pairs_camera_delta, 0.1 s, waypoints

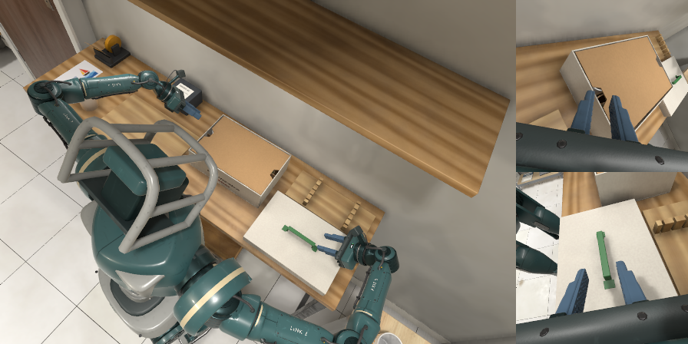R 221 233 1086, -70 -8 71, 56 -68 47, 40. L -228 -217 1225, 69 45 57, 25 58 -77, 22. Base. Camera 1149, 11 -50 -86

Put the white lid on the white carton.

R: position x=+1 y=+0 z=+0 rotation rx=+0.1 ry=-0.1 rz=+0.0 | L: position x=-19 y=-14 z=+0 rotation rx=+7.2 ry=+11.4 rz=+1.4 | base forward=+0 left=+0 turn_left=+0.0
